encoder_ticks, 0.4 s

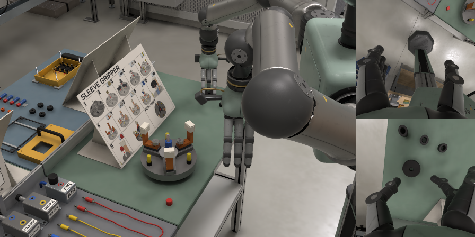R joints 89 77 -127 60 -58 18 -14, 372 -720 69, -2 0 -100, -2 100 0, 66, tips 0 -43 145, 23 103 129, 0 41 147, -23 102 129. L joints 134 39 -87 140 -80 45 -74, 311 128 439, 0 0 -100, 0 -100 0, 126, tips 0 76 145, 23 -74 147, 0 -74 147, -23 -74 147. Torso joints 872. Base. Camera 386 990 1119, 5 -81 -59, -100 -6 -1
3062,2930,607,2725,1393,2249,1891,66,0,-43,145,23,103,129,0,41,147,-23,102,129,3569,2486,1055,3642,1132,2555,1211,126,0,76,145,23,-74,147,0,-74,147,-23,-74,147,872,0,0,2048

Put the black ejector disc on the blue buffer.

2948,2895,662,2645,1436,2288,1893,66,0,-43,145,23,102,129,0,41,147,-23,102,130,3568,2487,1055,3643,1133,2555,1212,126,0,76,145,23,-74,147,0,-74,147,-23,-74,147,872,0,0,2048
